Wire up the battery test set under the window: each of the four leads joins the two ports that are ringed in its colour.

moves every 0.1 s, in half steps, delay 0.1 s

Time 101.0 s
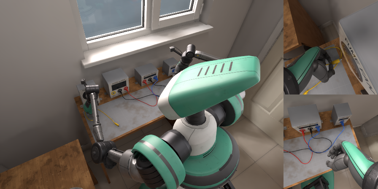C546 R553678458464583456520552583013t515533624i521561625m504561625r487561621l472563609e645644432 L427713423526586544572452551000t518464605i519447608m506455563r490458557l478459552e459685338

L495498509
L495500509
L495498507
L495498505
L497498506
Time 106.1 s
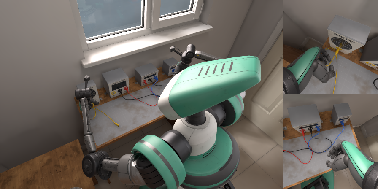C546 R553678458464583456520552583013t515533624i521561625m504561625r487561621l472563609e645644432 L430699417548582531588456480006t517468607i518438607m507456574r490459566l479461560e453685324

L520502489510536503500
L520500489510534503500
L520500489508534503500
L522500489508534503500
L520500487510534503500
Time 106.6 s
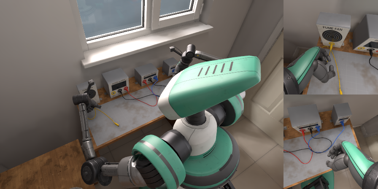C546 R553678458464583456520552583013t515533624i521561625m504561625r487561621l472563609e645644432 L436699413554581521577461450006t517468607i518438607m507456574r490459566l479461560e453687318

L520500487510536503500
L520500489510536503500
L522500489510534503500
L522500489510534503500
L520498489510534503500
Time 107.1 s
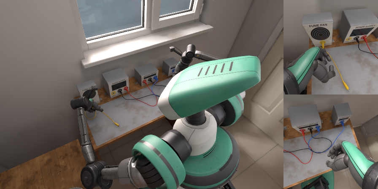C546 R553678458464583456520552583013t515533624i521561625m504561625r487561621l472563609e645644432 L443699409557582509555470422006t517468607i518438607m507456574r490459566l479461560e453689313

L520500487510536503500
L522500487510536503500
L522500489510534503500
L522500489510534503500
L522502489508536503500
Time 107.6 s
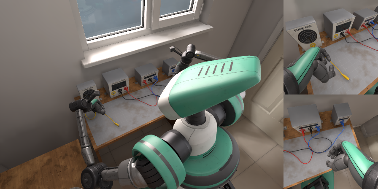C546 R553678458464583456520552583013t515533624i521561625m504561625r487561621l472563609e645644432 L448699406555583499530479407006t517468607i518438607m507456574r490459566l479461560e453689312

L522502489507536505500
L524504489509534505500
L524504489510534503500
L522506487510534503500
L520506489510534503500
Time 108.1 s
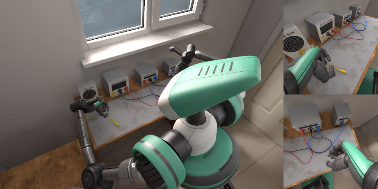C546 R553678458464583456520552583013t515533624i521561625m504561625r487561621l472563609e645644432 L454700402550586488498487401006t517468607i518438607m507456574r490459566l479461560e454690312

L522508489508536503500
L522508489508536503500
L522508489510534503500
L519512491510534503500
L519516493510534503500
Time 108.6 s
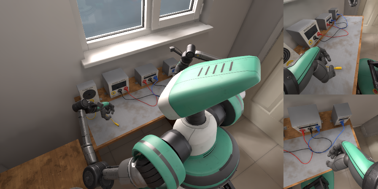C546 R553678458464583456520552583013t515533624i521561625m504561625r487561621l472563609e645644432 L459703398541589480464496407006t517468607i518438607m507456574r490459566l479461560e455691314

L515518494508534503500
L511520495507532505500
L508528499506522503500
L506538503504512501500
L501538506
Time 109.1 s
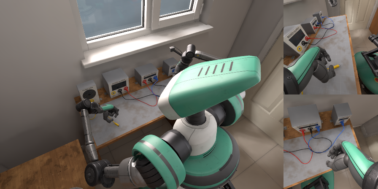C546 R553678458464583456520552583013t515533624i521561625m504561625r487561621l472563609e645644432 L462709398534591476443500418006t517468607i518438607m507456574r490459566l479461560e456691317

L497530506
L497516504
hold
hold
hold
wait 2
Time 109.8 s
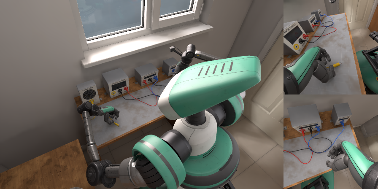C546 R553678458464583456520552583013t515533624i521561625m504561625r487561621l472563609e645644432 L461715399534591477442500418006t517468607i518438607m507456574r490459566l479461560e457693317

hold
L500500502
hold
L502498500
hold
L500500500
L498510500
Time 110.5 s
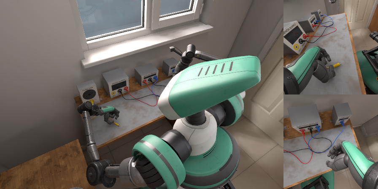C546 R553678458464583456520552583013t515533624i521561625m504561625r487561621l472563609e645644432 L462715399534591477442500418006t517468607i518438607m507456574r490459566l479461560e457693317

L498518498
L501526496
L500530498
L500526498
L500518500
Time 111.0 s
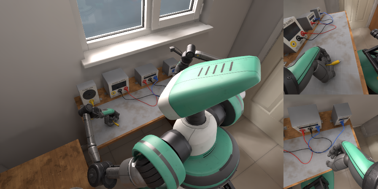C546 R553678458464583456520552583013t515533624i521561625m504561625r487561621l472563609e645644432 L461721398534591477442500418006t517468607i518438607m507456574r490459566l479461560e458694316

hold
L500502500
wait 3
Lt500497500i500502500
Lt500495500i500505500
hold
Li501505500
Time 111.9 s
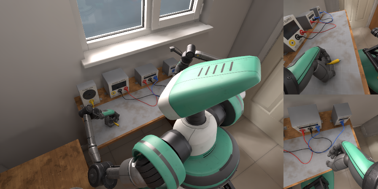C546 R553678458464583456520552583013t515533624i521561625m504561625r487561621l472563609e645644432 L461722398534591477442500418002t518466606i518440608m507456574r490459566l479461560e458694316

Li501505500
Li501505500
Lt500501499i500501499m500500499
Lt500497497i500504496m500500497r500500498l500500498
Lt501493496i501506495r500500497
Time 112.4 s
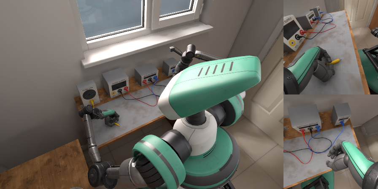C546 R553678458464583456520552583013t515533624i521561625m504561625r487561621l472563609e645644432 L461722399534591477442500418000t518464606i519445608m507456574r490459566l479461560e458694316

Lt501494497i501505497m500500497l501500497
L500498500t500496499i501504499m500500497r500500497
L498488502t500498499i501503499m500500497r500500497l501499497
L495478503498498500500t500497499m500500497r500500497
L495470505498496500500i500504499m500500497r500500497l500500498
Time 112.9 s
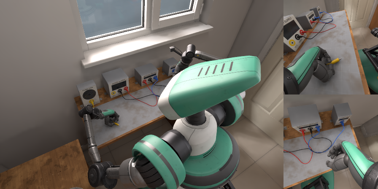C546 R553678458464583456520552583013t515533624i521561625m504561625r487561621l472563609e645644432 L461722399534591477442500418000t518463605i519446607m507456569r490460561l479461556e458694316

L495466505498494500500m500500497l500500498
L495472505496486499500
L495480505494478497500m500499497r499499498l500499499
L497482506492470497500
L497480506492466497500e495500481
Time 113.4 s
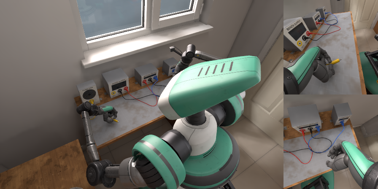C546 R553678458464583456520552583013t515533624i521561625m504561625r487561621l472563609e645644432 L460715400537590477452498413000t518464606i519447608m507456565r490459558l479460553e457693317

L499480508491466495500t501496498r500498499l500499499e495498481
L499482510491466495500e498500486
L499482510492464497500
L499482510492464497500
L501482510491466495500
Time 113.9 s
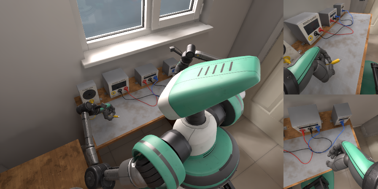C546 R553678458464583456520552583013t515533624i521561625m504561625r487561621l472563609e645644432 L460710403546587484482491402000t518464606i519447608m507455563r490457557l478458552e456693313

L502484512491466495500
L502484512490464497500
L502484512490464497500
L502486514492466497500
L504488515492466497500
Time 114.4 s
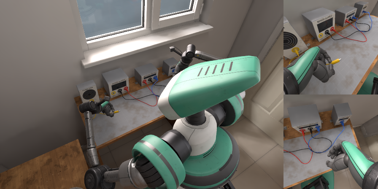C546 R553678458464583456520552583013t515533624i521561625m504561625r487561621l472563609e645644432 L461705406553584493514483403000t518464606i519447608m507455563r490457557l478458552e456693311

L506488517491466495500
L504490517491466495500
L504490517490466497500
L506492517490464497500
L505494519490464497500
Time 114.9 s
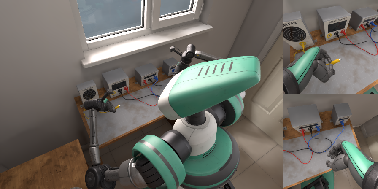C546 R553678458465583456520552583013t515533624i521561625m504561625r487561621l472563609e645644432 L462702412557582505546473416000t518463606i519447608m507455563r490457557l478458552e457693314

L505496519490466497500
L505498519491466495500
L505498519492464497500
L505500519492464497500
L505500519490466497500
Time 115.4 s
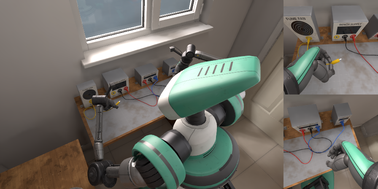C546 R553678458465583456520552583013t515533624i521561625m504561625r487561621l472563609e645644432 L463701417556581516568466435000t518463606i519447608m507455563r490457557l478458552e458694318

L505500519490466497500
L507500519490466497500
L507498519491466495500
L507498519491466495500
L505500519490464497500
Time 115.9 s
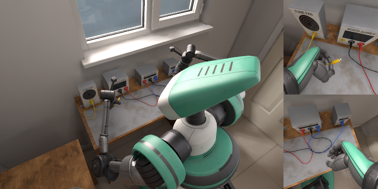C546 R553678458465583456520552583013t515533624i521561625m504561625r487561621l472563609e645644432 L464701423552581528584458466000t518463606i519447608m507455563r490457557l478458552e461694328

L507500519490464497500
L507500519490466497500
L507500519490466497500
L505504519490466497500
L505506519490466497500e506484531
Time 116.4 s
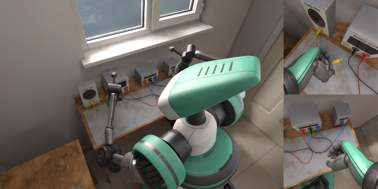C546 R553678458465583456520552583013t515533624i521561625m504561625r487561621l472563609e645644432 L466702428545582535589454496000t518463606i519447608m507455563r490457557l478458552e465693336

L504512517490466497500e497480524
L502514512492464497500e495478522
L503516510492466497500e495480520
L501514508492470497500e496480518
L501514504492474497500e496482516
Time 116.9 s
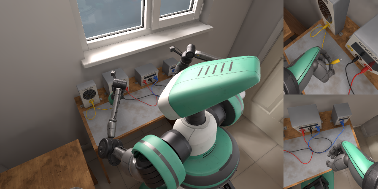C546 R553678458465583456520552583013t515533624i521561625m504561625r487561621l472563609e645644432 L466705433534584542583452528000t518463606i519447608m507455563r490457557l478458552e465688343

L499512504494478497500e494482511
L499516504496486497500e493488505
L497518504e494494499
L498514502500498500500e496498497
hold
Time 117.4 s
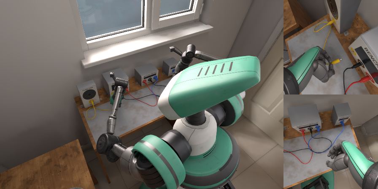C546 R553678458465583456520552583013t515533624i521561625m504561625r487561621l472563609e645644432 L466710434529586543576452544000t518463606i519447608m507455563r490457557l478458552e464684345

hold
L495504509498498498500e495488505
L487508518e490476513
L480508527498496500500e491468519
L477508531498494500500e495464522
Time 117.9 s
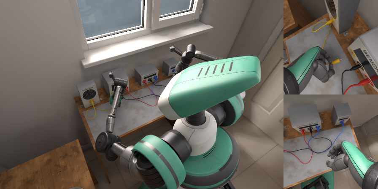C546 R553678458464583456520552583013t515533624i521561625m504561625r487561621l472563609e645644432 L464711436529586543575452545000t518463606i519447608m507455563r490457557l478458552e463682347

L482504530i501504498e499468522
L484500524500498500500t500494498i501505497e499474518
L488498516t501495499i501504498m500500499r500500499e500480514
L492498513e499484510
L495498509t501496498
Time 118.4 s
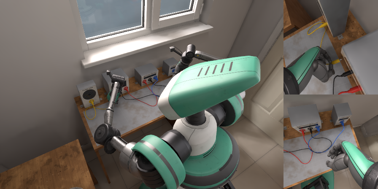C546 R553678458464583456520552583013t515533624i521561625m504561625r487561621l472563609e645644432 L460713443528586543574452548000t517463606i519447608m507455563r490457556l478458552e462674352

L495500507m500500501
L495498507
L495498507
L495498507t501495498i501505497
Lt501494497i501506497
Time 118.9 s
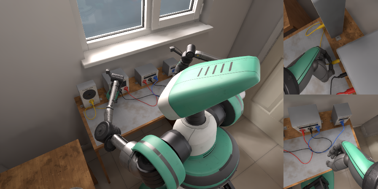C546 R553678458464583456520552583013t515533624i521561625m504561625r487561621l472563609e645644432 L458713446528586543574452548000t517463606i519447608m507455564r490457556l478458551e463672354

L497500506t501493497i501507496m500500499
Lt501492496i501508495
Lt501491496i501509495
L497498504t502490495i502510494
Lt502488493i502512492
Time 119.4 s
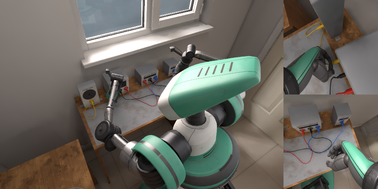C546 R553678458464583456520552583013t515533624i521561625m504561625r487561621l472563609e645644432 L458713446528586543574452548000t517462606i519447608m507455563r490457556l478458551e463672354

L497498506t504480487i505519486m500500501r500500501
L497496510500498500500t505475482i506523481
L494496513t505475481i505524480
L492496515i506524480r500499499
L492496513m500500499
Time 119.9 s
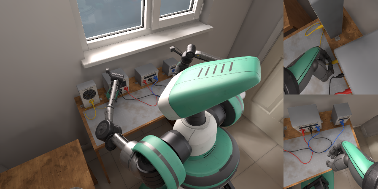C546 R553678458464583457520552583013t515533624i521561625m504561625r487561621l472563609e645644432 L458712447528586543573452549000t516461606i519447608m507455563r490457557l478458551e464671355

L492494513
hold
hold
hold
L497498504t505478483i506522482m500500501r499501500
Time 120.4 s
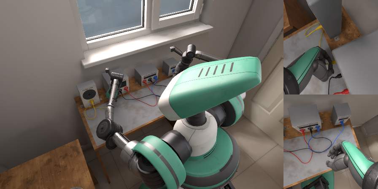C546 R553678458464583457520552583013t515533624i521561625m504561625r487561621l472563609e645644432 L458712447528586542573453549000t516461606i519446608m507455563r490457556l478458551e464670356

L500498498t503488491i503512491m500501505r499500503l500500501
L503498496t501501499i500498498m499501509r500503506l501502505
Lt501506500i499493500m499501509r500502508l501502507
Lt501507501i499492500r500502506
Lr500500504l500501503
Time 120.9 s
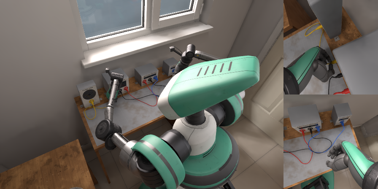C546 R553678458464583456520552583013t515533624i521561625m504561625r487561621l472563609e645644432 L458712447527586543573452549000t517464606i518442608m506457572r490460563l479461557e464671355

Lt500502500i500498500m500500502
Ll500500501
L499488494t500499500i500501500
L497468481e482490485
L497448465500502500500t500506500i499494500e462474470
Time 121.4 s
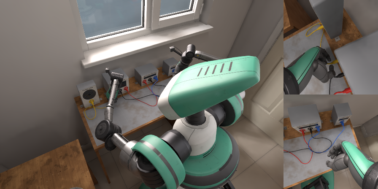C546 R553678458464583456520552583013t515533624i521561625m504561625r487561621l472563609e645644432 L458710446527586543573452549005t518467607i518438608m506457574r490459566l478461560e463671355

L501432448500508500500t499512501i498489500e452470457
L500434429502512498500t498515502i498484500e448482440
L490450414502512498500t497517507i498484508e446486424
L481466404500514498500t497512508i498488509e444482409
L477472402500514498500i499494506e447472402
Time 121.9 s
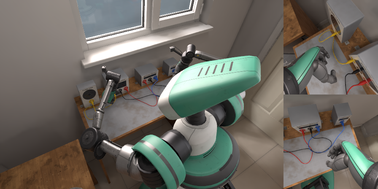C546 R553678458464583456520552583013t515533624i521561625m504561625r487561621l472563609e645644432 L456695426531585542577452541036t515488613i515417615m506457575r490459566l478461560e448665336

L476476400500514498500t500503502e458476397
L474474399500514498500t500501500e470484397
L474476399501514496500t501500500e478488396
L474476401501514496500
L474476401500514498500
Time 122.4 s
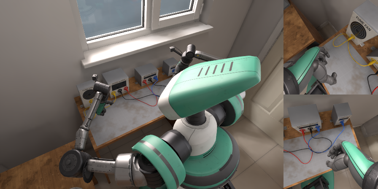C546 R553678458464583456520552583013t515533624i521561625m504561625r487561621l472563609e645644432 L449689399538584539581450531040t515490615i515416617m506457575r490459566l478461560e440660308

L474474401502514500500
L474474399502514498500
L474476399500514498500
L475476404500514498500
L477476408500514500500
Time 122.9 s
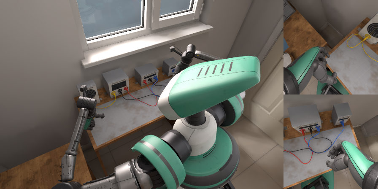C546 R553678458464583456520552583013t515533624i521561625m504561625r487561621l472563609e645644432 L443683375543583535583449521039t515490616i515416617m506457575r490459566l478461560e442655285

L479478418500512500500
L481482431500510498500
L485486445502508498500
L490490458500506500500
L493494475
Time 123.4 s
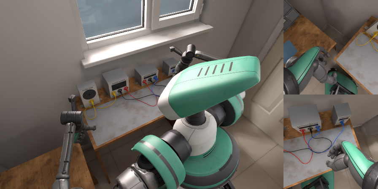C546 R553678458464583456520552583013t515533624i521561625m504561625r487561621l472563609e645644432 L438678356547583532584448512039t515490616i515416617m506457575r490459566l478461560e452643262

L495498489
L498500498500500500500
hold
hold
hold
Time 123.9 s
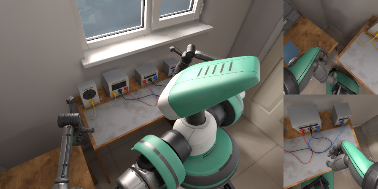C546 R553678458465583456520552583013t515533624i521561625m504561625r487561621l472563609e645644432 L437678354547583531585448511039t515490616i515416617m506457575r490459566l478461560e454641260

hold
hold
hold
hold
hold
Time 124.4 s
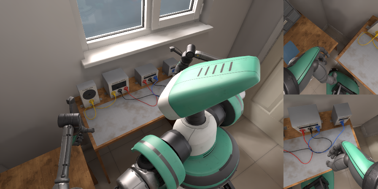C546 R553678458464583456520552583013t515533624i521561625m504561625r487561621l472563609e645644432 L437678354547583531585448511039t515490616i515416617m506457575r490459566l478461560e454641260

done
